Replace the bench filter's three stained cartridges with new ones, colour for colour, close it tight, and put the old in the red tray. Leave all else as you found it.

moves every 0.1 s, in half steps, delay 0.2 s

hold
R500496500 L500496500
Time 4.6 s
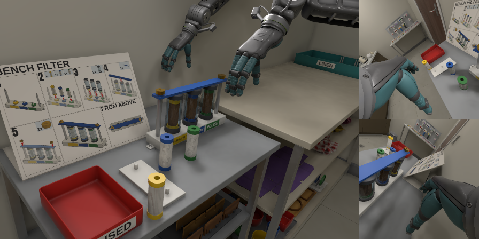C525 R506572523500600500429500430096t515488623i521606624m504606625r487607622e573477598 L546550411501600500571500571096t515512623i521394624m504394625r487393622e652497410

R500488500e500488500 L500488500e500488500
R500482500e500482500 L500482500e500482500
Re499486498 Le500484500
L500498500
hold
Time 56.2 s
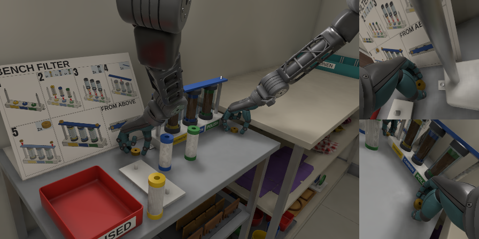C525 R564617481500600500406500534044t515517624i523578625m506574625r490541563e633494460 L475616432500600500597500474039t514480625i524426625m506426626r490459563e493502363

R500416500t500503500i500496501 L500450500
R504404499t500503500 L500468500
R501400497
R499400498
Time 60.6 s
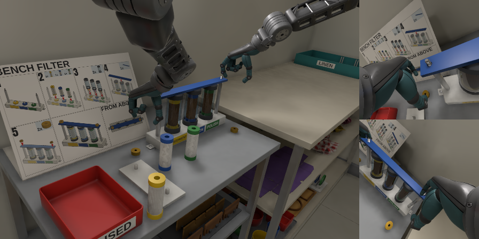C525 R556569494500600500417500556036t516511615i515580614m506544574r490540566e655475481 L482589438500600500588500453036t516489616i516419614m506457574r490460566e485496349

R480498528500514500500t500503497i501495495m500500499r500500499 L530426530502530499500t499495500i500506498m500500498r500500498e473488495
R493500511t500507496i501493496m500500497r500500497 L520448520500520500500t500497499i500501500m500500499r500500499
Rt501510498i502490498m500500497 L512474511500510500500t501494498i501504499m500500498r500500498
Rt500496501i500504500m500500502r500500502 Lt500502499i500498499m500500501r500500501
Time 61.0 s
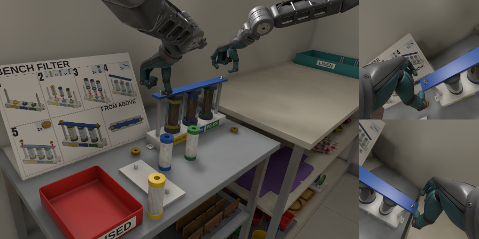C525 R548567504500600500429500571029t515516610i516577611m506543573r490540565e649481481 L489571445500600500574500433029t516484608i516423609m506457574r490460566e478493347

Rt500493498i499507498
Ri499507498 L498502501500500500500
hold
R500508500 L500508500
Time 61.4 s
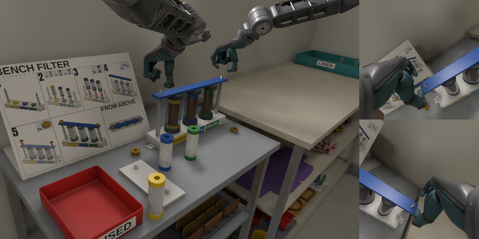C525 R548568505500600500429500571026t516518609i516576609m506544573r490540565e648481481 L490567446500600500571500429027t516482607i516423608m506457574r490460565e477492347

R500520500 L500520500
R502534499 L499534498
R502544499 L497544499
R500542500 L500542500
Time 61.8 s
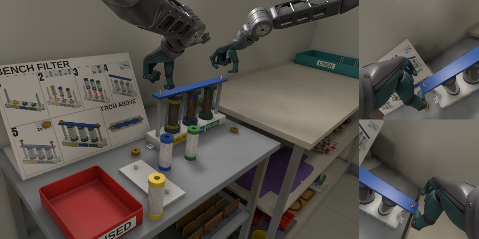C525 R548569505500600500429500571030t516516607i516578608m506544574r490540566e648482480 L490569446500600500571500429029t516484607i516422608m506457574r490460566e477493347

R498532501 L501532502
R501518502 L501518502
L499508498
hold
